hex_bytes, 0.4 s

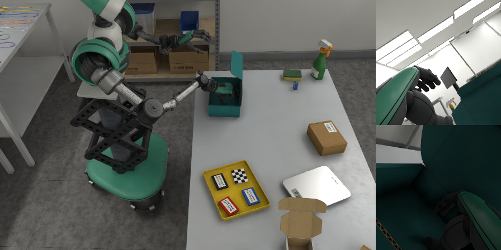R 151 1139 1357, 28 96 5, 94 -28 21, 52, tips 18 13 124, 24 80 125, 6 80 125, -10 40 66, -22 39 60. L 33 907 1507, 87 42 -24, -41 91 11, 65, tips 15 -6 124, 21 -87 125, 4 -87 126, -13 -88 121, -27 -88 110. Base. Camera 1917, -4 70 72, 100 6 0

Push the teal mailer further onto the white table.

72D7B554583386A6CF79C7F180D802800800800800800800800800800800800800800800800800800800525800800800800800800800800800800800800800800800805800800
